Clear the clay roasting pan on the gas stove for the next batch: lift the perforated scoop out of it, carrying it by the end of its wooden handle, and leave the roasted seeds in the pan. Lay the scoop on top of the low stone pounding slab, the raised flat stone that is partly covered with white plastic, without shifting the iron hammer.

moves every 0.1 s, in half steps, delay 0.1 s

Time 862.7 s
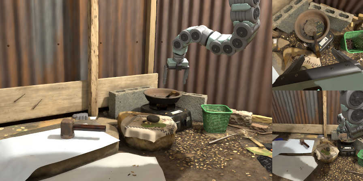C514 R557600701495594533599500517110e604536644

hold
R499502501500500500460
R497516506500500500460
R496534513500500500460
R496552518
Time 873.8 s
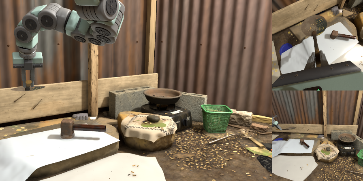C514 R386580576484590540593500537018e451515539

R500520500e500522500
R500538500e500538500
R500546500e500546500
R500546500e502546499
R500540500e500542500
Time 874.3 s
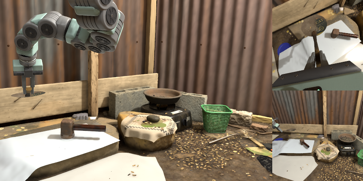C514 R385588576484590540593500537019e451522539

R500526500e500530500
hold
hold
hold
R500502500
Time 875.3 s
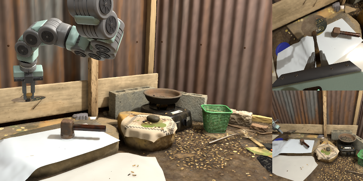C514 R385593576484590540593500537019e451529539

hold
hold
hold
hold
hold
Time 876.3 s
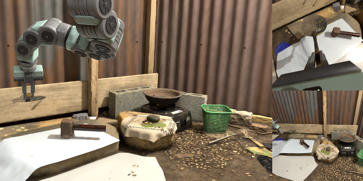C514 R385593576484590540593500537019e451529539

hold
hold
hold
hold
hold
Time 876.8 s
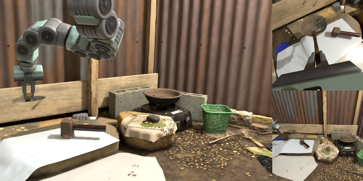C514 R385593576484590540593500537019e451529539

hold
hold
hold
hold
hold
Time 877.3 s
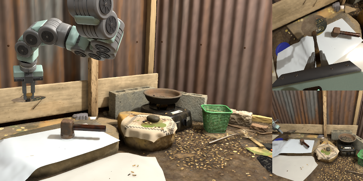C514 R385593576484590540593500537019e451529539

hold
hold
hold
hold
hold
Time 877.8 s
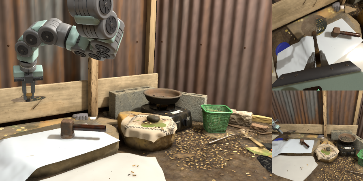C514 R385593576484590540593500537019e451529539

hold
hold
hold
hold
hold
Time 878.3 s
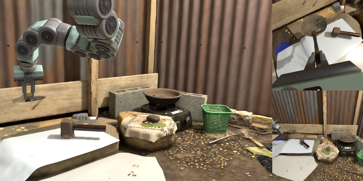C514 R385593576484590540593500537019e451529539

hold
hold
hold
hold
hold
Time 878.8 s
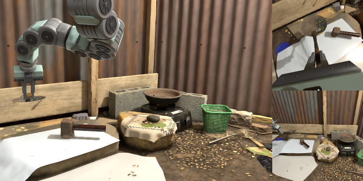C514 R385593576484590540593500537019e451529539

hold
hold
hold
hold
hold
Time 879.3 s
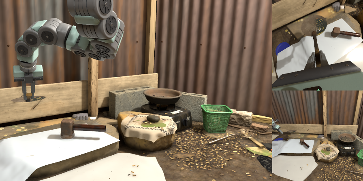C514 R385593576484590540593500537019e451529539

hold
R499516503504498502500
R499538506509498503500
R502564506513498505500
R500582510518496509500
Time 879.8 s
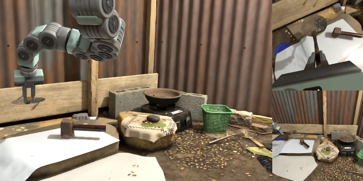C514 R385599576483589543593500538019e452531538

R499592513521494510500
R501594512521494510500
R498594511522494511500
R501594509522494511500e509570460
R502594503517496508500
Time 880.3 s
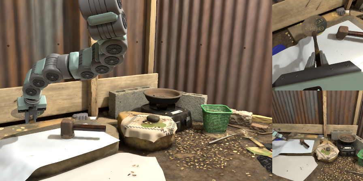C514 R385624580473577557591500542019e456547529

R503590501511496505500
R499584496
R504578492
R504568492
R502556492
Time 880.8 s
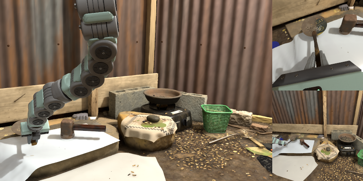C514 R385647580469572562590500544019e452561519

R500546493
R504538495
R499528496
R503518498
R503508501
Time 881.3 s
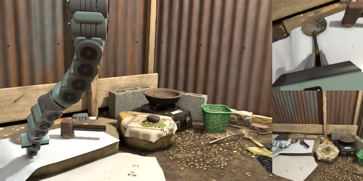C514 R385657579469572562590501544019e444566514

hold
R502504499
hold
hold
hold
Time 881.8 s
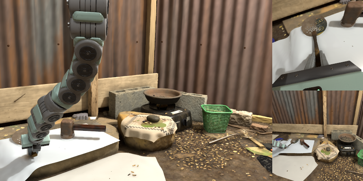C514 R386658579469572562590500544019e444566513

hold
hold
hold
hold
hold
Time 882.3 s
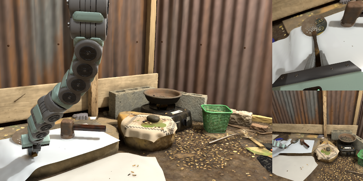C514 R386658579469572562590500544019e444566513

hold
hold
hold
hold
hold
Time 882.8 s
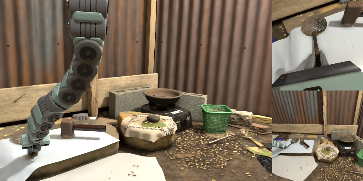C514 R386658579469572562590500544019e444566513

hold
hold
hold
hold
hold
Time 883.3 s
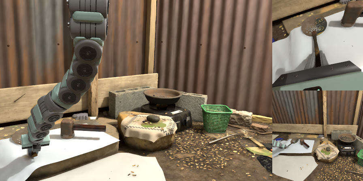C514 R386658579469572562590500544019e444566513

hold
hold
hold
hold
hold
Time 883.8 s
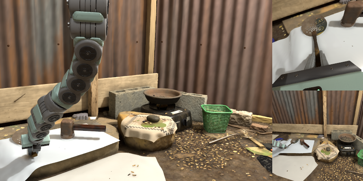C514 R386658579469572562590500544019e444566513

hold
hold
hold
hold
hold
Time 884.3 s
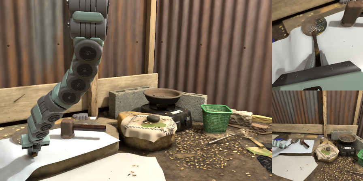C514 R386658579469572562590500544019e443566514

hold
hold
hold
hold
hold
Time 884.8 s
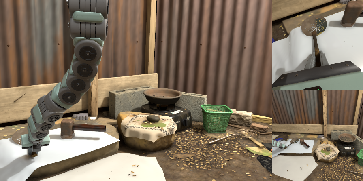C514 R386658579469572562590500544019e443566514

hold
hold
hold
hold
hold
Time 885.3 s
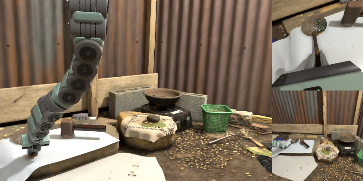C514 R386658579469572562590500544019e443566514

hold
hold
hold
hold
hold
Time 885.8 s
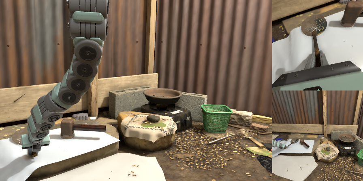C514 R386658579469572562590500544019e443566514

hold
hold
hold
hold
R498504501499500498531
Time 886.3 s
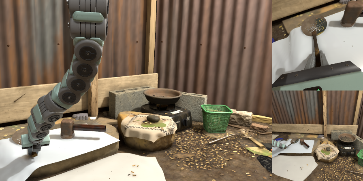C514 R386658579469572562590500544019e443566514

hold
hold
hold
hold
hold
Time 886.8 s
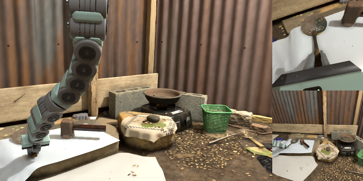C514 R386658579470572562590500544028e443566513

R500500500
hold
R500496500
R501484497
R504466495
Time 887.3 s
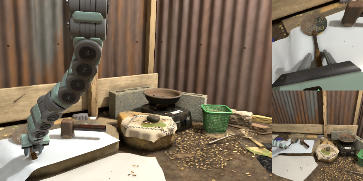C514 R385657579470573562590500544050e443566514

R510444490e554482519
R512428485
R511420478
R510416476
R514420474
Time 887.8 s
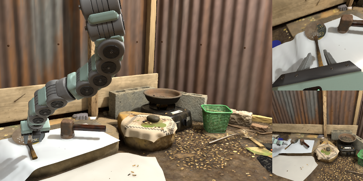C514 R388640574470573561590500544050e456560518

R513426477e537464511
R511446481e524472508
R505464487e512482504
R504484495
hold
